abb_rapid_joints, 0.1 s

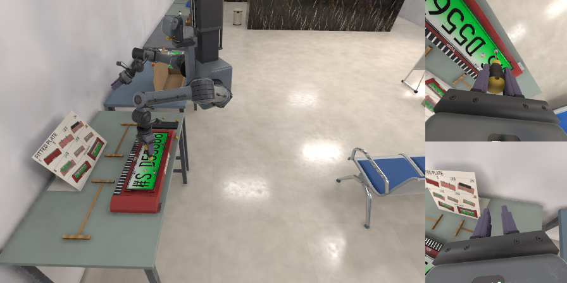R joints 64 73 -42 136 -83 -41 -34, 515 -342 326, 84 -10 -53, -11 -99 0, 26. L joints -44 141 44 107 -68 29 161, 482 283 251, 0 1 -100, -21 98 1, 31. Torso joints 428. Base. Camera 638 1235 1100, -37 -66 -66, -88 48 1
T_ROB_R: MoveAbsJ [63.8,72.7,-41.7,135.7,-82.8,-40.6,-34.2], vmax, fine, tool0;
T_ROB_R: g_MoveTo 25.8;
T_ROB_L: MoveAbsJ [-44.0,140.7,43.6,106.7,-67.6,28.7,160.8], vmax, fine, tool0;
T_ROB_L: g_MoveTo 31.1;
Set_torso [428.4];
Set_base [0.0,0.0,0.0];

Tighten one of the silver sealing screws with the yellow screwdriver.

T_ROB_L: MoveAbsJ [-44.1,140.8,43.2,106.8,-67.1,28.4,159.1], vmax, fine, tool0;
T_ROB_L: g_MoveTo 21.8;
